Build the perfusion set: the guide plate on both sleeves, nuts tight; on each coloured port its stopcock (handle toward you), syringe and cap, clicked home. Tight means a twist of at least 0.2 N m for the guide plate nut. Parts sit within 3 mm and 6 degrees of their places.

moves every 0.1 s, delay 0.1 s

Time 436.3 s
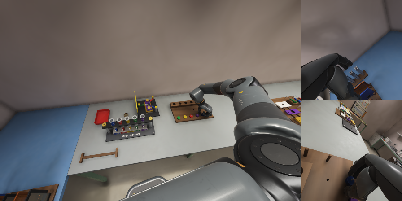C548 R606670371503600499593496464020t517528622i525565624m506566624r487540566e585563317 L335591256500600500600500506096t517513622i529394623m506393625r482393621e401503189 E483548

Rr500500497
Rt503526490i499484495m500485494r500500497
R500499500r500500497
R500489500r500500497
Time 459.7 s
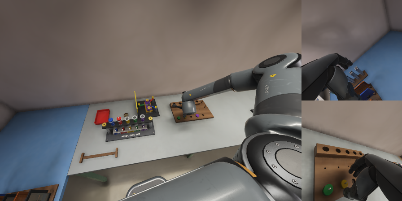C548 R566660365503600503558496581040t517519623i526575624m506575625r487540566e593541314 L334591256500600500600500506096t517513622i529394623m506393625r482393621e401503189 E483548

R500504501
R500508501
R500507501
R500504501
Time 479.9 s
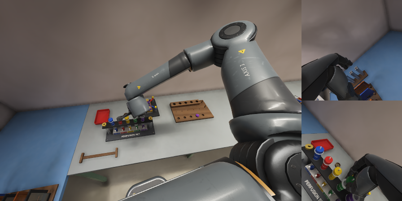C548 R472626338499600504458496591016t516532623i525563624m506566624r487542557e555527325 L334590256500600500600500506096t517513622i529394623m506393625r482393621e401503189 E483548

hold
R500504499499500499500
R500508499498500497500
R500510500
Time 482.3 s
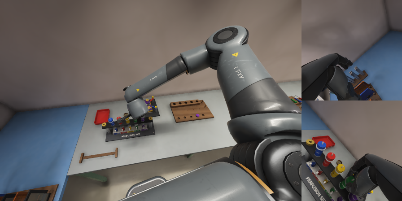C548 R473630337501600502458499591016t516532623i525563624m506565624r487542557e553529325 L335590256500600500600500506096t517513622i529394623m506393625r482393621e401503188 E483548

hold
Rt504525490i499488496m500488495r500501499
Rt501509498i500496499m500496499r500501500
Rt500499500i500501500m500501500r500499500
Rt500499500i500501500m500501500r500499501
Rt500499500i500502500m500502500
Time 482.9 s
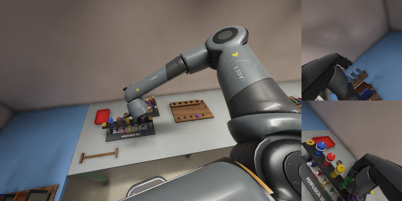C548 R473630337501600502458499591019t516530624i525564625m506566625r486542557e553529326 L335590256500600500600500506096t517513622i529394623m506393625r482393621e401503189 E483548

R502498500t500498500i500502500m500502500
R504491503500501499500t500493500i500505500m500505500r500500501
R509483508500504500500t501489500i501509500m500509500r500499505
R522482519500510500500i501507500m500506500r500499505
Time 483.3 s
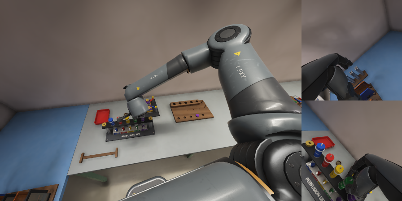C548 R474626339502600502460499591028t516525624i525569625m506571625r487542558e556526325 L335590256500600500600500506096t517513622i529394623m506393625r482393621e401503189 E483548

R536486530500515500500t501495500m500502500r500499506
R547491536500519500500r500500504e531492491
R553495538500522500500i500501500r500500503
R555498536500523500500r500500502
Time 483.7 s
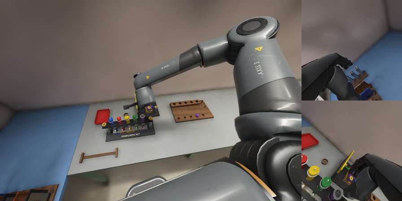C548 R490621352501600502482499598040t517518624i526574625m506575625r487540565e569523321 L334590256500600500600500506096t517513622i529394623m506393625r482393621e401503189 E483548

R557502533501524500500
R559508528501524499500
R560512525501524499500
R561516520501523499500e518506493
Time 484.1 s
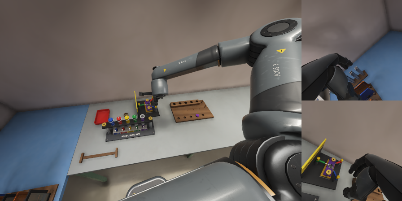C548 R515623366501600502518498598040t517518624i526575625m506575625r487540567e581525317 L335590256500600500600500506096t517513622i529394623m506393625r482393621e401503189 E483548

R562518517501523500500
R562517513501523500500
R563515509501524499500
R565512505501524499500
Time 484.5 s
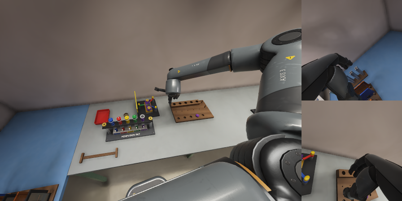C548 R542630373502600502551498586040t517518624i526575625m506575625r487540567e589529313 L335591256500600500600500506096t517513622i529394623m506393625r482393621e401503189 E483548

R565510502501524499500
R564512498500523499500e516504488
R562519494500521499500e512505491
R557528492501519499500
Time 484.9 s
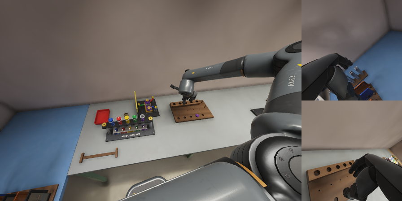C548 R570636373503600501578497563040t517518624i526575625m506575625r487540567e596531308 L334590256500600500600500506096t517513622i529394623m506393625r482393621e401503189 E483548

R550536491501517499500
R538539492500513499500
R525539494500509500500
R514532496
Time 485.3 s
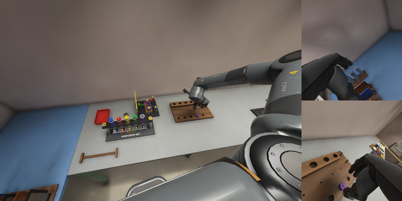C548 R589651370503600501590497544040t517518624i526575625m506575625r487540567e596539310 L334590256500600500600500506096t517513622i529394623m506393625r482393621e401503189 E483548

R506523498501502499500
R501511499
hold
R500500500
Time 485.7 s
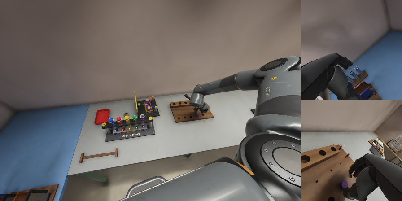C548 R592660369504600501591496541040t517518624i526575625m506575625r487540567e595543312 L334590256500600500600500506096t517513622i529394623m506393625r482393621e401503189 E483548

hold
R500501500
R501504499
R502508499
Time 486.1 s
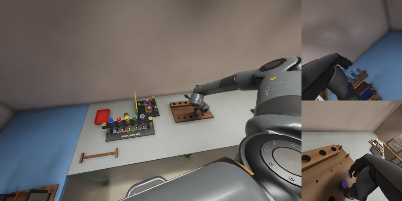C548 R592661369504600502591496541040t517518624i526575625m506575625r487540567e594544312 L335590256500600500600500506096t517513622i529394623m506393625r482393621e401503189 E483548

R502507499500499500500
R500503500
R500502500
R500503500
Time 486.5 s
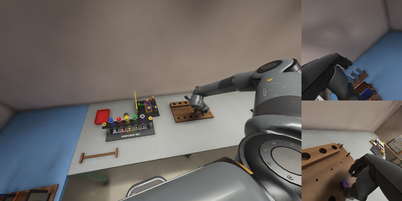C548 R593663369504600502591496542040t517518624i526575625m506575625r487540567e594545313 L334590256500600500600500506096t517513622i529394623m506393625r482393621e401503189 E483548

R500508500
R500514500
R500516500
R500514500
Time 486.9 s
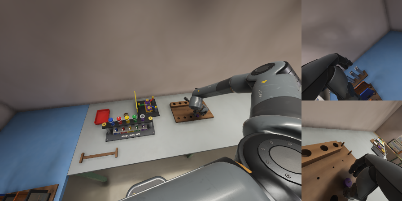C548 R592668369504600501591496541040t517518624i526575625m506575625r487540567e592549314 L335590256500600500600500506096t517513622i529394623m506393625r482393621e401503189 E483548

R500508500
hold
R501502499
hold
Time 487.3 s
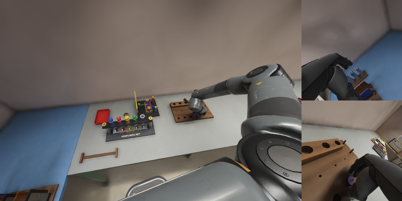C548 R593670369503600502591496542040t517518624i526575625m506575625r487540567e591550315 L335591256500600500600500506096t517513622i529394623m506393625r482393621e401503189 E483548

hold
R500504500
R500506500
Rt501500500
R501506499t501500500
hold
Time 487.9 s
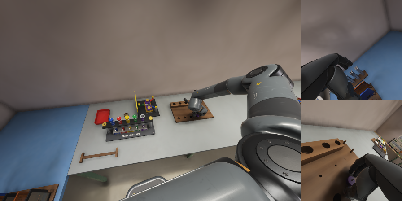C548 R593670370503600502591497541039t516519623i526575625m506575625r487540567e592550315 L335591257500600501600500506096t517513622i529394623m506393625r482393621e401503190 E483548

hold
Rt501502500i500497500m500497500
Rt501504500i500495500m500495500
Rm500495500
Ri500495500m500495500
Rt500504501i500495500m500495500
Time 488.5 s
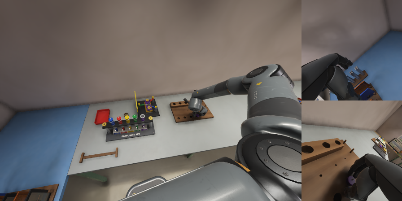C548 R592670370503600502591497542034t516520623i526570625m506570625r487540567e592550315 L335591257500600501600500506096t517513622i529394623m506393625r482393621e401503190 E483548

Ri500495500m500495500
Rt501505500i500495500m500497500
Rt501507500i500495500m500500499
Ri500495500
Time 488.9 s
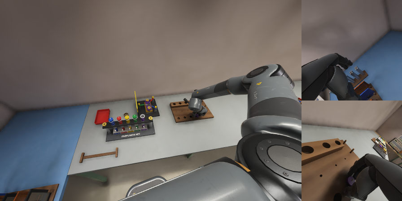C548 R592670370503600502591497541028t516520624i525565625m506566625r487540567e592550315 L335591257500600501600500506096t517513622i529394623m506393625r482393621e401503190 E483548

Rt501508500i500501500
Rt501509499
Rt501510499i500501499m500501500
Rt501510499
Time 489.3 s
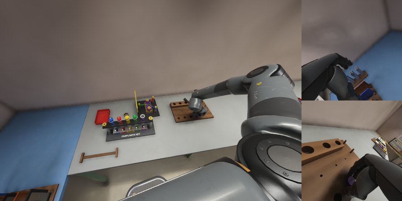C548 R592670370503600502591497542028t516522624i525565625m506567624r487540567e592550315 L335591257500600501600500506096t517513622i529394623m506393625r482393621e402503190 E483548

Ri500499500
Rt501509499i500501500
Rt501508499
Rt501508499
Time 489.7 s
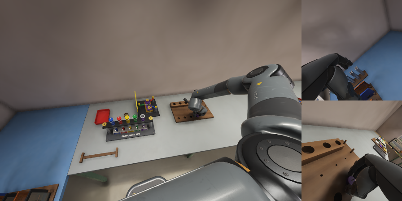C548 R592670370503600502591497542025t516526624i525566625m506568624r487540567e592550315 L335591257500600501600500506096t517513622i529394623m506393625r482393621e402503190 E483548

hold
Rt501507499
hold
Ri500498500m500498500
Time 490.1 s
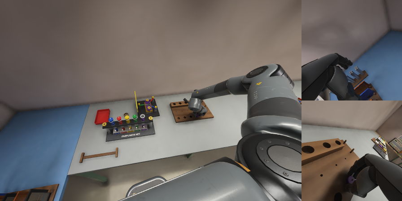C548 R592670370503600502591497542021t516530624i525567625m506569624r487540567e592550315 L335591257500600501600500506096t517513622i529394623m506393625r482393621e402503190 E483548

Rt503518494i499492498m500492497r500500498
Rt504529488i499486495m500486494r500500497
Rt505532486i499485495m500485494r500500497
R503503500m500485494r500500497
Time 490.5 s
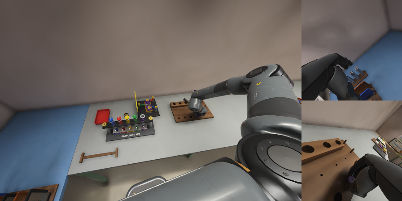C548 R592670370503600502591497542016t516533623i525564624m506567624r487540564e592550315 L335591256500600501600500506096t517513622i529394623m506393625r482393621e402503189 E483548

R502493500t504530487r500500497
R500480500i499485495r500500497
R495463502500498500500r500500497e509472492
R487452504500495500500e512469488
